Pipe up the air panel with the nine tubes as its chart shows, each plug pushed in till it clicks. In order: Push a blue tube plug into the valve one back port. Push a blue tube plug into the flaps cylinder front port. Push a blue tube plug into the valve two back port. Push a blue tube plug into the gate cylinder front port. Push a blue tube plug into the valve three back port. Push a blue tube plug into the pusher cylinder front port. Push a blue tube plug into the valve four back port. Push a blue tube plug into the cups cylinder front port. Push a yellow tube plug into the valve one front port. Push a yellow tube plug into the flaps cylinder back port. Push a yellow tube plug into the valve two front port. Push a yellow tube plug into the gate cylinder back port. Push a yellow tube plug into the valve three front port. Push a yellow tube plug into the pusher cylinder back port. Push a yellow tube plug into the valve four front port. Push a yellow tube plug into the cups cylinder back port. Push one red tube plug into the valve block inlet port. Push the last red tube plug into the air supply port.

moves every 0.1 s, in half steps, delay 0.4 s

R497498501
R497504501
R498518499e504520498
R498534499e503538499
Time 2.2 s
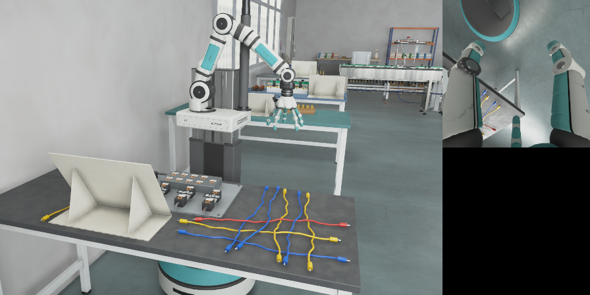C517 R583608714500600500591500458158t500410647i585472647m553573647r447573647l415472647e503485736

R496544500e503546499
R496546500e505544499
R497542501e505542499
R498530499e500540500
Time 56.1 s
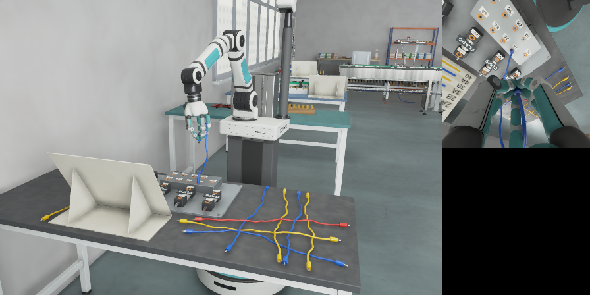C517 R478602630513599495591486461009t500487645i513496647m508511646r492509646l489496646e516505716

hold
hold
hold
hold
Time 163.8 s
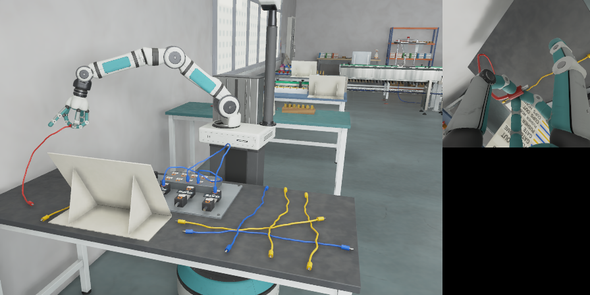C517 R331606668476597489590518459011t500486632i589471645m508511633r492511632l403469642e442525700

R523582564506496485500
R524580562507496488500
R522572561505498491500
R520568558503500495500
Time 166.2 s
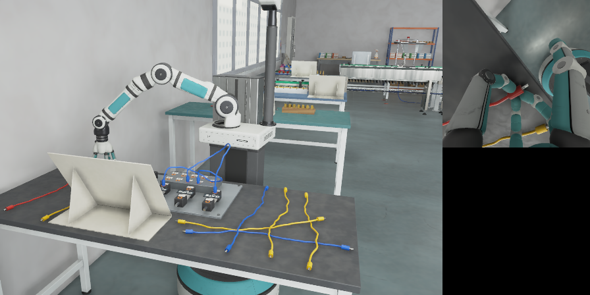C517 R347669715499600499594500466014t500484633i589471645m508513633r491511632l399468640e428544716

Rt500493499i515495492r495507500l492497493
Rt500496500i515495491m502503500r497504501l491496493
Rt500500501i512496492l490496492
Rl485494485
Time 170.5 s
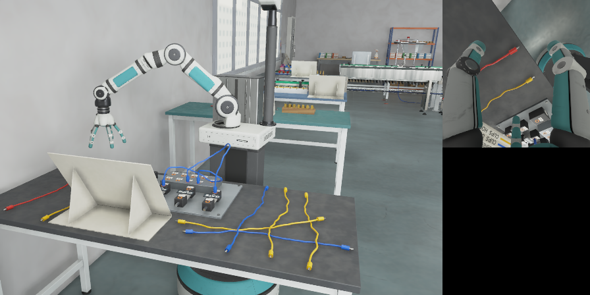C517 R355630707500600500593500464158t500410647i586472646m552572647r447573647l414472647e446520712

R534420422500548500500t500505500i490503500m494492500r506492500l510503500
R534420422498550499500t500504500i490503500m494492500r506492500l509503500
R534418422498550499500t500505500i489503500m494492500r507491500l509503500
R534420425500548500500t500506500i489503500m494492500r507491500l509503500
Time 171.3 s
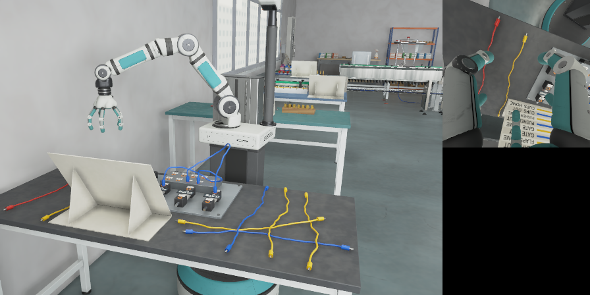C517 R367599676499600500552500414120t500429647i563479647m539554647r461554647l436479647e463508702

Rt500508500i489503500m493491500r507491500l511504500
Rt500508500i489504500m493490500r507490500l511504500
Rt500509500i488504500m493490500r507490500l511504500
Rt500510499i488504499m493490499r507490499l511504499
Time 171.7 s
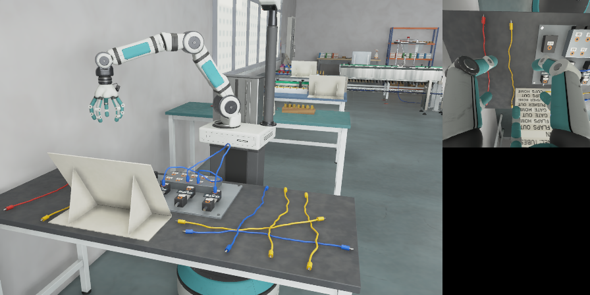C517 R372588664500600500530500405097t500439647i550484647m532544647r468543647l447483647e466507700

R502498501t500511499i488504499m493491499r507490499l511504499
Rt500511500i489504500m493491500r507490500l512504500
Rt500511500i489503500m493490500r507491500l512503500
Rt500511500i489503500m493490500r507491500l512503500 B496504500
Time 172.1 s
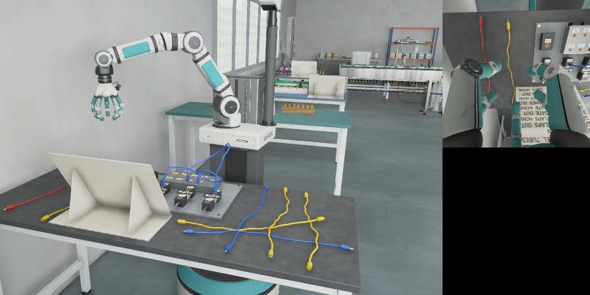C517 R372587664500600500529500404075t500448647i539487647m525534647r475534647l458487647e466507700

Rt500511500i489503500m493490500r507491500l512503500 B489511500
Rt500511500i489504500m493490500r507490500l511504500 B481518500
Rt500511500i495502499m496495499r503495499l506502499 B474524500
Rt500511500i495502499m496495499r504495499l506502499 B469530499
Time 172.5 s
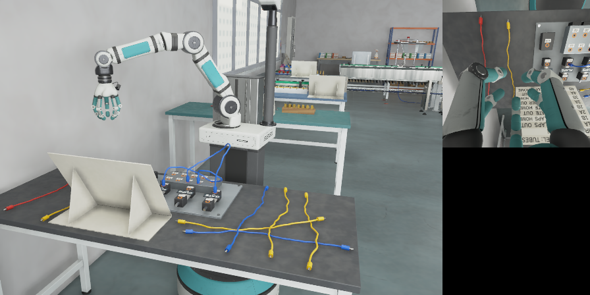C517 R372587664501600500529500404044t500463647i524492647m516522647r485521647l473491647e466507700

Rt500512500l505502500 B464535499
Rt500502499i495502498m497495498r503496498l506502498 B460538499
Rt500509494i484505491m490486490r510486490l518506490 B457540500
Rt500502500i500500501m500499500r500500501l501500499 B456542500
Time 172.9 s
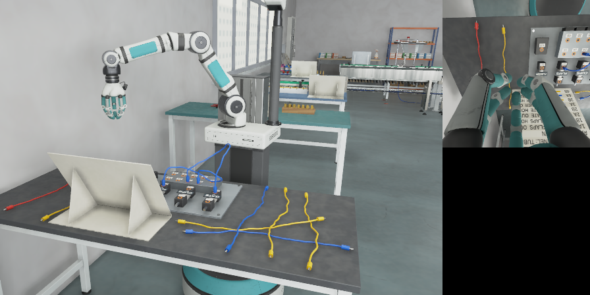C517 R384587669501600500529500404020t500477647i514496646m509513647r491512647l484495647e481507706

Rt500502500i498501499m498497498r502498499l503502498 B456542499
Ri501501500m499499499r500499499l500502499 B457541499
Rt500500501i503500501m500501500r499501500l498500501 B460539500
Rt500500501i502500501m501501500r499501500 B463536500
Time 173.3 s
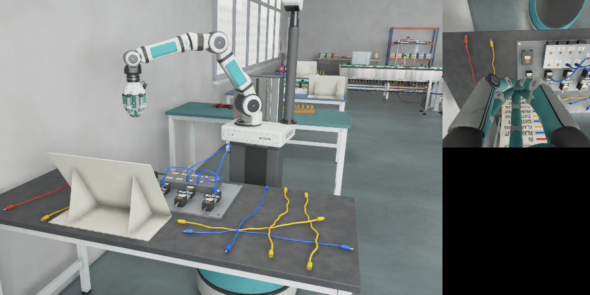C517 R407587678501600500529500404007t500485644i507496644m506508645r495507644l492496645e504507715

Rt500502499i498502499m498497498r502497498l502502499 B468531499
Rt500510494i487505492m492488492r508488492l513505492 B473526499
Rt500515491i480507486m487482486r513482486l520507486 B480519500
Rt500510494i487505491m491487491r509487491l513505491 B487512500
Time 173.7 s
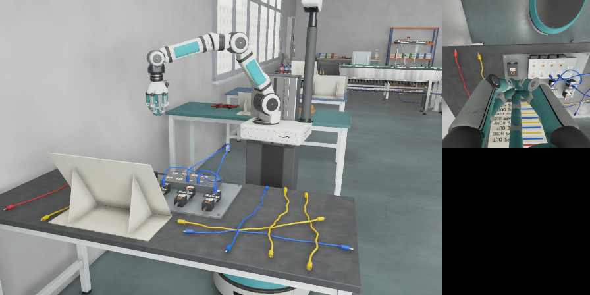C517 R431587688500600500529500404011t500485647i510496646m507510646r493510646l490496646e527507724

Rt500502499i497502498m497496498r503496498l503502498 B494506500
Rt500499500i501501500m498498499r502499500l499501500
Ri501501500
hold
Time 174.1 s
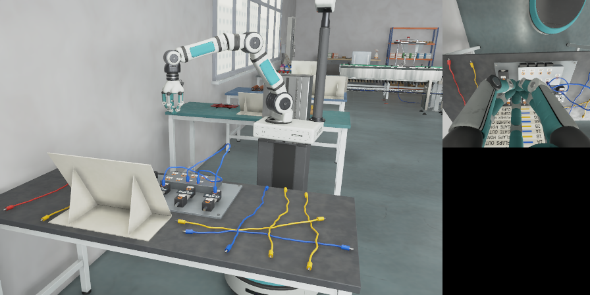C517 R445587693500600500529500404004t500488645i507497644m506508645r495507644l493496644e539507729

Rt500502499m497497498r503497498
Rl501502499
hold
hold
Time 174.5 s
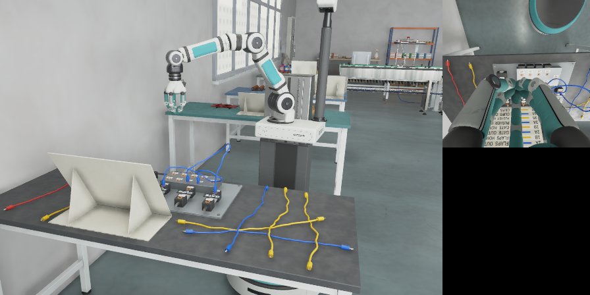C517 R446587693501600500529500404008t500485646i509496645m507509646r494509646l491496645e539507729

R527498481503504499500
R556498456505508499500
R581496432507510500500
R597496420509514501500
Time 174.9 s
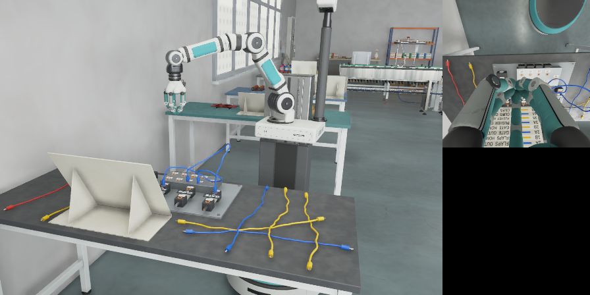C517 R446587693501600500529500404008t500485646i509496645m507509646r494508646l491496645e540507729

R606498414510514499500
R606498414510514499500
R605498415510516499500
R605498415508516498500
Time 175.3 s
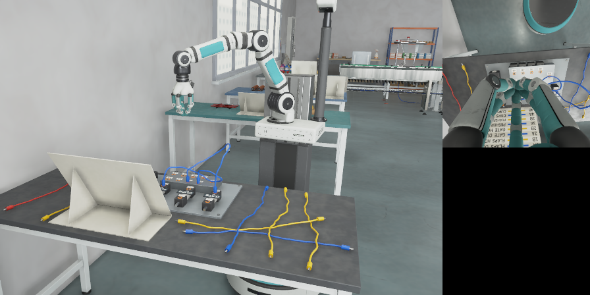C517 R462587680501600505521505402008t500485646i509496645m507509646r494508646l491496645e548503726

R603498414504514500500
R603498414502514504500
R605498415500514504500
R605498415498514503500
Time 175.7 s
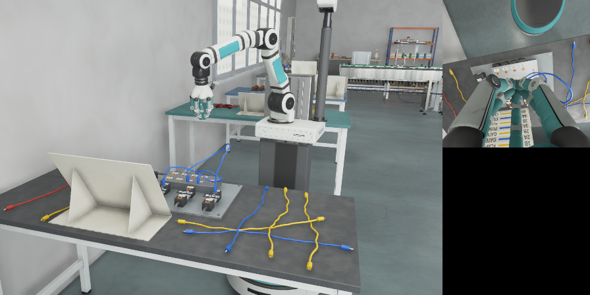C517 R485587660502599513509513401008t500485646i509496645m507509646r494508646l491496645e556502720

R603498414498514503500
R603500414496514502500
R603504414495514501500
R601512418495514501500
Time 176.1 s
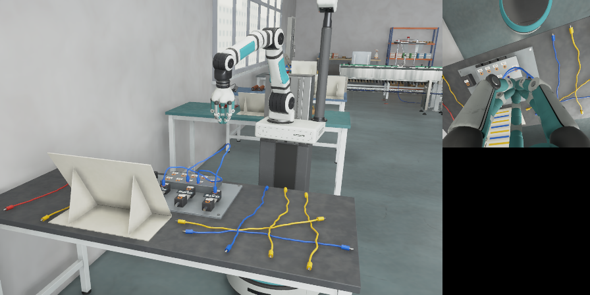C517 R508587641500599514498514401008t500485646i509496645m507509646r494508646l491496645e563502715

R593538424499514497500
R579568432506512494500
R552600451513508494500
R530620473517506494500
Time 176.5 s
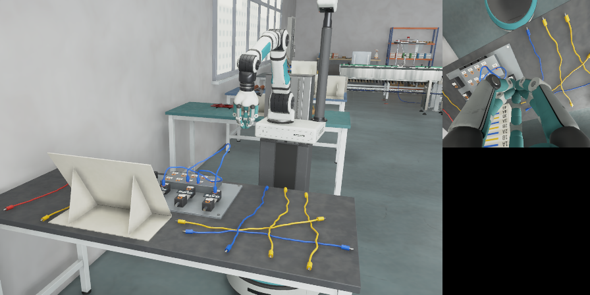C517 R531589622498599512487512402008t500485646i509496645m507509646r494508646l491496645e567504707

R511630490518504492500
R500626500517500494500
R498602503512500495500
R499574502505500499500
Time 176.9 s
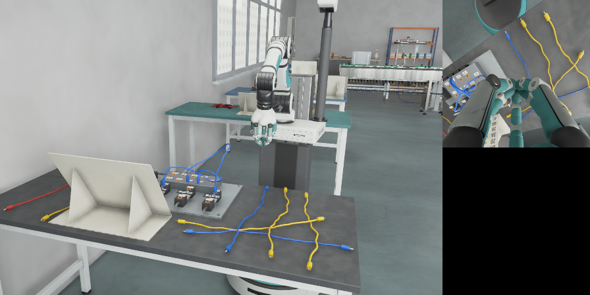C517 R544609610503598522481522404008t500485646i509496645m507509646r494509646l491496645e567515690

R498538503
R500510504500500500500
hold
hold
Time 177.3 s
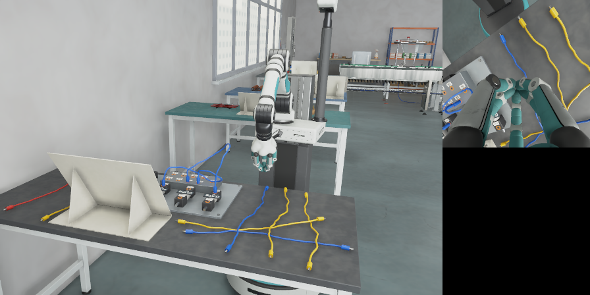C517 R544632610506595532481532407008t500485646i509496645m507509646r494509646l491496645e564527678

Ri498502499
hold
R496498502r502497498
R495498504
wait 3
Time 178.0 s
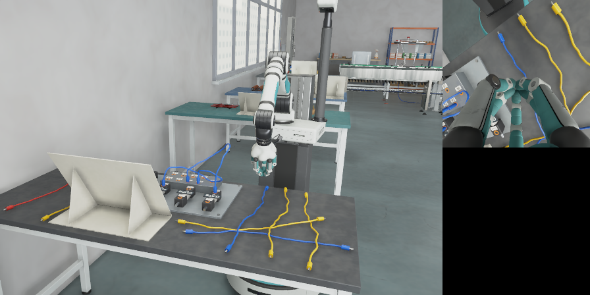C517 R544634610506595532481533407008t500485646i509496645m507509646r494509646l491496645e564528678

R501528510
R504560516
R506582522
R506588525
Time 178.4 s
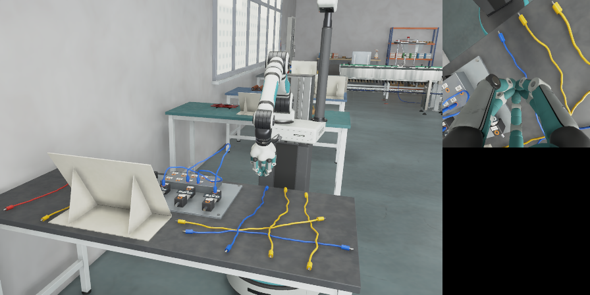C517 R544634610506595532481533407008t500485646i509496645m507509646r494508646l491496645e564528678

R506584522
R505574519
R502558513
R502542513
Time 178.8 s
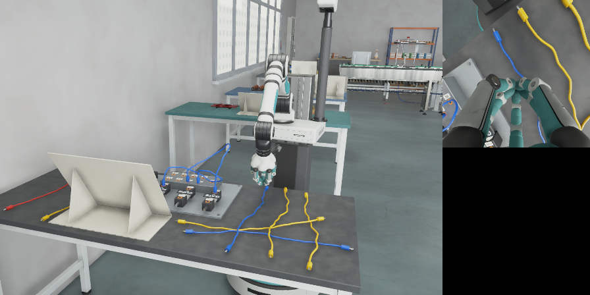C517 R545650614506594532481533408008t500485646i509496645m507509646r494508646l491496645e563532675

R506522529498502499500
R513506554498506499500
R518500576500508500500t500507497i492504496m494492495r506492495l508504496
R521500584500508500500t500511494i485506490m490486489r509487490l514506491
